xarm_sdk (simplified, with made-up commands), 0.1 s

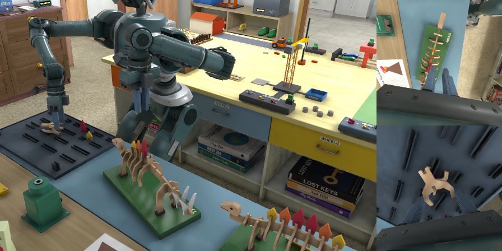R 445 0 47, 10 13 -99, -58 -80 -17, 69. L 370 478 279, 0 0 -100, -100 2 0, 15. Base. Camera 906 1267 745, -59 -64 -49, -75 67 3
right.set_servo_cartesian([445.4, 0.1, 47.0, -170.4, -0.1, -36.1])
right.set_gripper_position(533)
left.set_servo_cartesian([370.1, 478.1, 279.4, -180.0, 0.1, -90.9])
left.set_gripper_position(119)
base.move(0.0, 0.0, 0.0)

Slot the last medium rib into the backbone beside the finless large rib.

right.set_servo_cartesian([445.4, 0.2, 93.0, -170.4, -0.1, -36.1])
right.set_gripper_position(456)
base.move(0.0, 0.3, 0.0)
